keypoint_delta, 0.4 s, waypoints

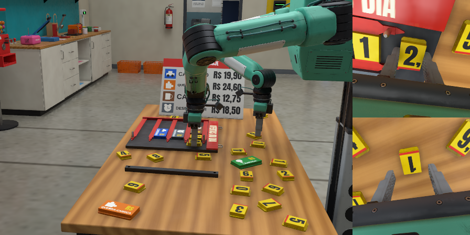R 334 478 1475, -1 100 0, 29 0 96, 58. L 78 512 1435, 0 100 0, -10 0 -99, 39. Base. Camera 1403, 0 28 96, 100 -1 0

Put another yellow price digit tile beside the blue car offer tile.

R501520499499500500500500499 L503502531498499485502499515 B500500500
